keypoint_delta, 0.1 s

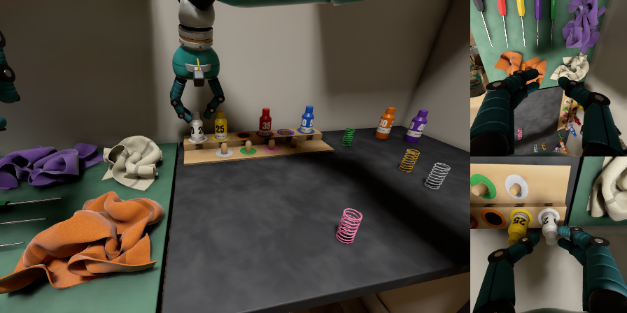R -87 141 469, -11 95 28, -97 -4 -25, 28, tips 0 -23 146, 12 22 146, -12 23 147. L -239 50 201, -6 94 34, -17 -34 92, 30, tips 0 24 145, 12 -24 146, -12 -23 146. Base. Head -14 29. Camera 232, 0 48 88, 100 0 0

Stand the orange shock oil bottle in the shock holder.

R500496500496500499504500501t500500499i500500500m500499500 L500500500501501496499498505t500500500i500500500m500500500 B500500500
